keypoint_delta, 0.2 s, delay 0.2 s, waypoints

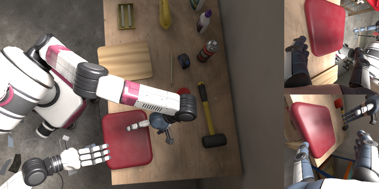R -172 849 -88, 82 50 27, 54 -84 -7, 126, tips 0 -75 145, 23 74 147, 0 74 147, -23 74 147. L 17 847 -3, -55 78 -28, -81 -59 -4, 126, tips 0 76 145, 23 -74 147, 0 -74 147, -23 -74 147. Camera 1009, 0 99 16, 100 0 0

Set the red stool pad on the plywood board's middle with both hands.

R495529505526483508502473480t500500500i500500500m500500500r500500500 L497541475490484511482496485
